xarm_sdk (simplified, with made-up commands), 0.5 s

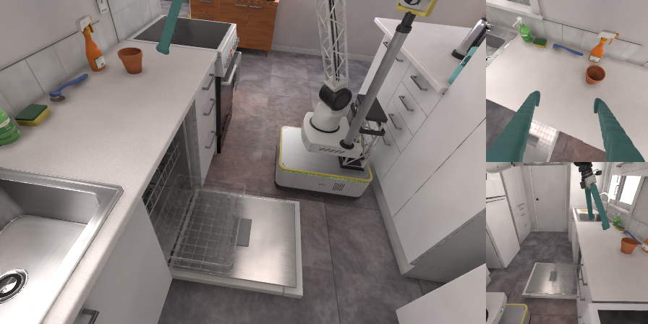R 937 431 1101, 40 12 -91, 25 -97 -2, 190. Camera 501 1443 1472, 5 -71 -71, -99 -14 7
arm.set_servo_cartesian([936.8, 430.5, 1101.0, -178.8, -24.5, 13.8])
arm.set_gripper_position(850)

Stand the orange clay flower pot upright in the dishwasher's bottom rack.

arm.set_servo_cartesian([1042.4, 357.4, 1082.4, -180.2, -28.9, 16.0])
